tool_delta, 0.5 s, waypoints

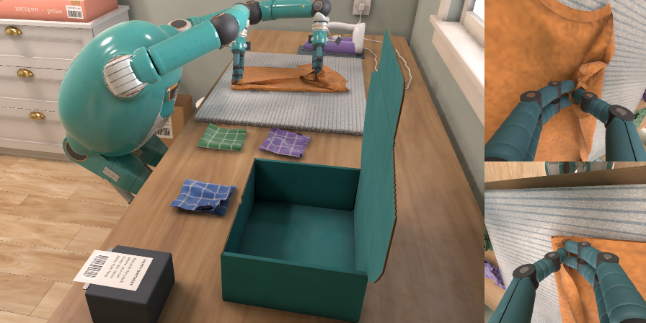R -23 565 1505, -6 91 -42, 9 42 90, 0, tips 0 -4 146, 12 7 147, -12 5 146. L 283 558 1552, -5 90 -43, -11 -43 -89, 0, tips 0 17 143, 12 4 144, -12 4 143. Base. Camera 1382, 0 53 85, 100 0 0

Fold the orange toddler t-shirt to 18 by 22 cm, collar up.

R500502502501500500500t500532478i500474485m500476487 L500493504499500500500t500476488i500518488m500516489 B500500500
